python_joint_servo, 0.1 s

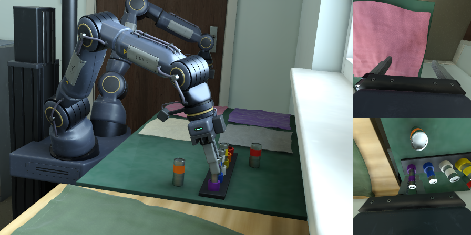R joints 18 30 -13 62 0 61 -31, 571 -496 846, 34 0 -94, 1 100 1, 16. L joints 11 8 -5 100 -20 67 -9, 391 371 830, 0 0 -100, 0 100 0, 110. Torso joints 312. Base. Camera 678 -1469 1206, -20 95 -25, 97 22 6
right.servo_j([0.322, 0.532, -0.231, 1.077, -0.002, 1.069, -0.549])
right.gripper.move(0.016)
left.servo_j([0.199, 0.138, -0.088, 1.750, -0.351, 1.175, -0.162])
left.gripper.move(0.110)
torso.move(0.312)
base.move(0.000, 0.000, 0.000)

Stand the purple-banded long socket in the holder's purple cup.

right.servo_j([0.325, 0.534, -0.230, 1.088, -0.001, 1.056, -0.552])
right.gripper.move(0.008)
base.move(0.000, 0.000, 0.001)
